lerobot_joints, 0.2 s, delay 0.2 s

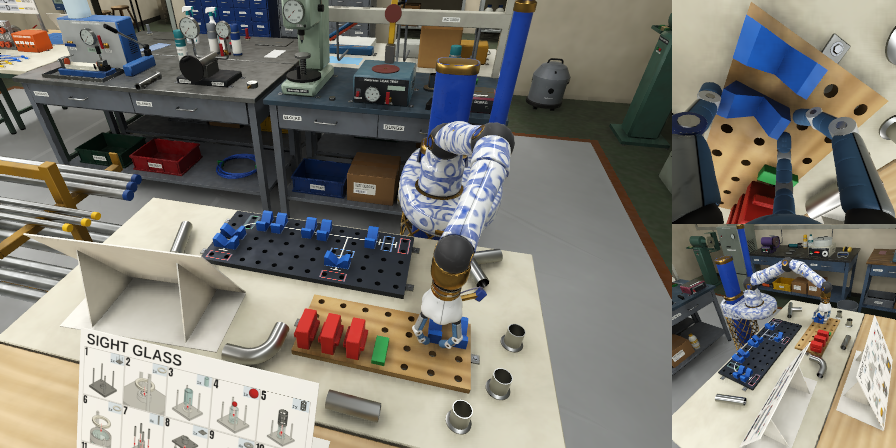R joints -23 61 -40 64 37 67 -15, 658 36 40, 0 -1 -100, 100 1 0, 66, tips 0 -82 146, 18 10 146, -18 11 147. Torso joints 537. Base. Camera 1293 -19 818, -77 -21 -60, -26 97 -1
{"j1.pos": -23.1, "j2.pos": 60.7, "j3.pos": -39.8, "j4.pos": 63.6, "j5.pos": 36.7, "j6.pos": 67.2, "j7.pos": -15.4, "grip.pos": 47, "thumb_x.pos": 0.0, "thumb_y.pos": -81.9, "thumb_z.pos": 146.1, "index_x.pos": 17.8, "index_y.pos": 10.1, "index_z.pos": 146.4, "middle_x.pos": -17.9, "middle_y.pos": 10.7, "middle_z.pos": 147.1, "t1.pos": 537.3, "forward.pos": 0.0, "left.pos": 0.0, "turn_left.pos": 0.0}

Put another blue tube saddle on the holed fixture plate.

{"j1.pos": -23.1, "j2.pos": 60.7, "j3.pos": -39.8, "j4.pos": 63.5, "j5.pos": 36.7, "j6.pos": 67.1, "j7.pos": -15.4, "grip.pos": 35, "thumb_x.pos": 0.0, "thumb_y.pos": -73.3, "thumb_z.pos": 146.7, "index_x.pos": 9.8, "index_y.pos": 6.1, "index_z.pos": 147.4, "middle_x.pos": -9.4, "middle_y.pos": 5.7, "middle_z.pos": 147.1, "t1.pos": 537.3, "forward.pos": 0.0, "left.pos": 0.0, "turn_left.pos": 0.0}
